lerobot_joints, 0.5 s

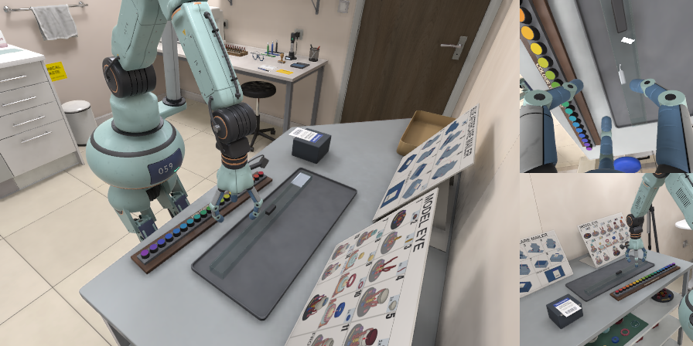R joints 11 31 109 2 34 35, 450 -91 86, -1 0 -100, 67 -74 -1, 77, tips 0 -46 147, 40 23 147, -40 23 147. Torso joints 300. Base. Camera 798 -527 604, -44 69 -58, 84 55 2
{"j1.pos": 11.0, "j2.pos": 30.9, "j3.pos": 109.4, "j4.pos": 2.0, "j5.pos": 34.3, "j6.pos": 35.1, "grip.pos": 54, "thumb_x.pos": 0.0, "thumb_y.pos": -46.3, "thumb_z.pos": 147.1, "index_x.pos": 40.3, "index_y.pos": 23.4, "index_z.pos": 147.1, "middle_x.pos": -39.8, "middle_y.pos": 23.2, "middle_z.pos": 147.0, "t1.pos": 299.9, "forward.pos": 0.0, "left.pos": 0.0, "turn_left.pos": 0.0}

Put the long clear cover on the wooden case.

{"j1.pos": 5.4, "j2.pos": 32.7, "j3.pos": 105.1, "j4.pos": 0.8, "j5.pos": 36.4, "j6.pos": 20.7, "grip.pos": 54, "thumb_x.pos": 0.0, "thumb_y.pos": -47.2, "thumb_z.pos": 146.6, "index_x.pos": 39.9, "index_y.pos": 23.3, "index_z.pos": 147.1, "middle_x.pos": -40.3, "middle_y.pos": 23.5, "middle_z.pos": 147.0, "t1.pos": 299.9, "forward.pos": -0.1, "left.pos": 0.0, "turn_left.pos": 0.0}
